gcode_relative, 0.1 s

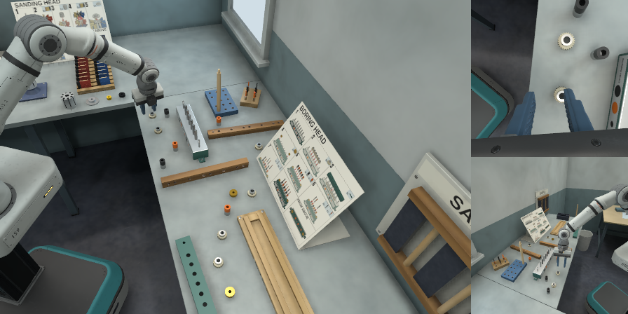R 308 583 118, -19 17 -97, 70 71 -1, 34. Base. Camera 873 -393 1019, -13 67 -73, 97 24 4

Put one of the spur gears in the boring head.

G91 G1 X-4.7 Y19.3 Z-8.9 A0.7 B0.2 C-1.7 S34.4
